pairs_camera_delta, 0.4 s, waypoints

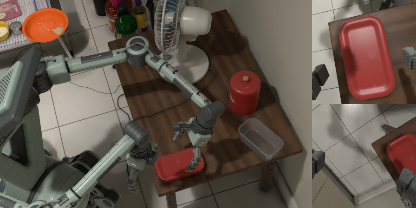R -34 223 1641, 8 57 81, 47 -74 48, 116. L 89 177 1796, -36 64 68, -29 -77 57, 116. Camera 1652, -8 -57 -81

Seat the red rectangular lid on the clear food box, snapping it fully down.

R: position x=+0 y=+0 z=+0 | L: position x=+5 y=+37 z=+55 rotation rx=-0.1 ry=+0.1 rz=+0.1
